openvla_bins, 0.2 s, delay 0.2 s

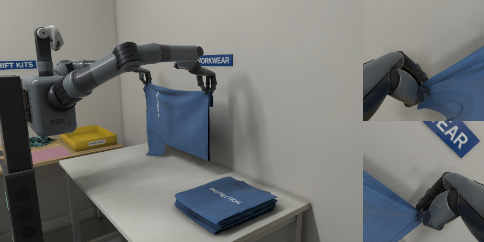R 131 -151 1488, 23 92 33, 79 -37 48, 4, tips 15 32 124, 24 51 125, 6 53 126, -13 48 121. L -229 -245 1993, 22 92 32, -79 36 -50, 1, tips 19 -41 121, 25 -59 125, 6 -58 125, -13 -51 121. Base. Camera 1405, -3 -98 -20

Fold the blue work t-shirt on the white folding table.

136 113 131 132 129 123 0 128 128 128 128 128 128 128 128 128 128 128 128 136 113 132 133 129 123 0 128 128 128 128 128 128 128 128 128 128 128 128 128 128 128
